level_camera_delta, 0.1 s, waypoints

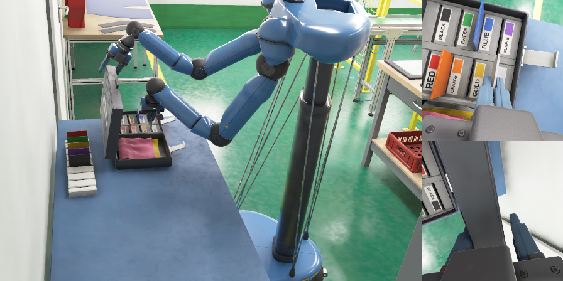R -380 852 2002, -51 85 -12, -83 -53 -19, 52. L -182 1007 1915, -12 87 49, 97 0 25, 6. Base. Camera 1102, 4 50 87, 100 -8 0

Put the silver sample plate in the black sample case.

R500500500 L501503500500500500497 B500500499
